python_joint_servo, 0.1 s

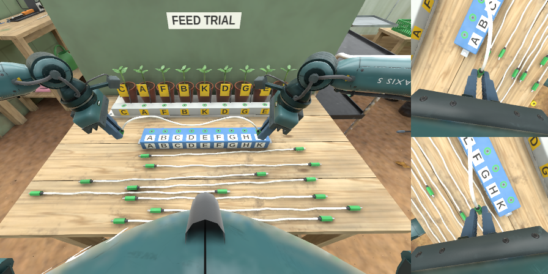R joints 104 51 -110 110 -81 63 -19, 451 -170 117, 10 26 -96, 96 -26 3, 11. L joints 98 64 -102 107 -81 71 -33, 455 259 117, 10 -24 -96, -96 -27 -3, 12. Torso joints 355. Base. Head 0 48. Camera 108 0 481, 67 0 -74, 0 -100 0
right.servo_j([1.815, 0.895, -1.915, 1.924, -1.411, 1.106, -0.338])
right.gripper.move(0.011)
left.servo_j([1.704, 1.117, -1.773, 1.874, -1.421, 1.235, -0.577])
left.gripper.move(0.012)
torso.move(0.355)
base.move(0.000, 0.000, 0.000)
head.move(-0.002, 0.836)

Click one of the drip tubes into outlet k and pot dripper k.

right.servo_j([1.806, 1.088, -1.892, 1.988, -1.406, 0.983, -0.313])
right.gripper.move(0.000)
left.servo_j([1.679, 1.083, -1.719, 1.944, -1.432, 1.066, -0.317])
left.gripper.move(0.000)
head.move(0.000, 0.834)
